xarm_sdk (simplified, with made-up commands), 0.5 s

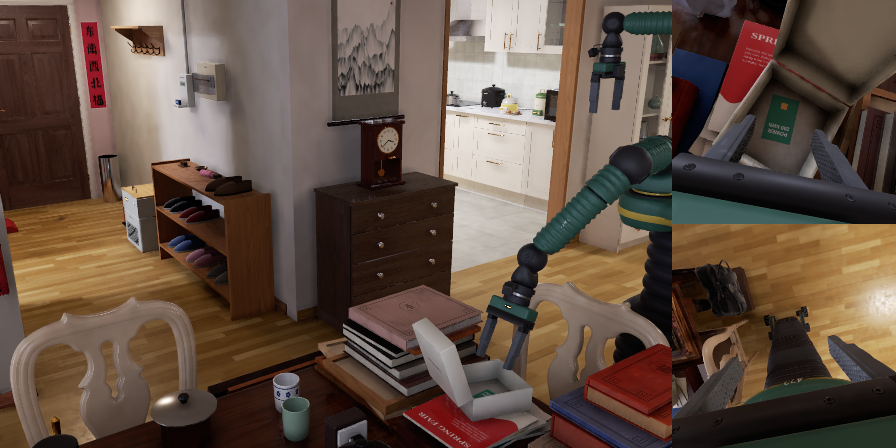R 381 -9 1517, 0 0 -100, 0 -100 0, 110. L 69 794 1002, -2 44 -90, 100 6 1, 72. Base. Camera -878 1891 1781, 79 -53 -30, -56 -83 -1
right.set_servo_cartesian([380.8, -8.7, 1516.7, 179.8, 0.1, 0.0])
right.set_gripper_position(850)
left.set_servo_cartesian([68.7, 794.5, 1001.6, 179.7, -26.3, 93.5])
left.set_gripper_position(556)
base.move(0.0, 0.0, 0.0)

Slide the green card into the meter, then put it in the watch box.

right.set_servo_cartesian([380.8, -8.9, 1517.1, 179.8, 0.1, 0.0])
left.set_servo_cartesian([60.3, 753.2, 1073.8, 179.6, -26.0, 93.5])
base.move(0.1, -0.1, 0.0)
